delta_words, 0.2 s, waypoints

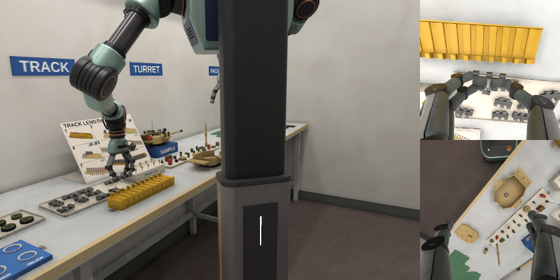R 81 103 1570, 0 100 0, -97 0 -23, 126, tips 0 -75 146, 12 74 147, -12 74 147. L -355 351 1110, 1 100 0, -51 0 -86, 46, tips 0 32 145, 12 -36 147, -12 -28 146. Base. Camera 441, 0 20 98, 100 3 0

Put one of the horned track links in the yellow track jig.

R right 0 tipaway 0 L right 7 near 28 cw 27 tipright 1 close 15t500490498i500516498m500501500 B500500500
